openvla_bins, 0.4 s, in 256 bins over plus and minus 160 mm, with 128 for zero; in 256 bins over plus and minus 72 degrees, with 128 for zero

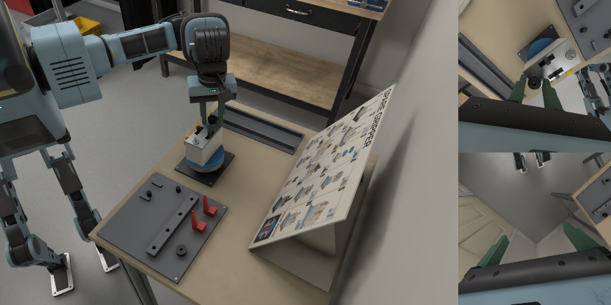R -507 38 445, -3 68 74, 88 -33 34, 110. L -44 -89 847, -3 67 74, -98 11 -14, 32. Base. Camera 1554, 3 -68 -74

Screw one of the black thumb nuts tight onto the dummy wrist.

128 128 128 128 128 128 255 128 128 128 131 67 62 72 128 128 128
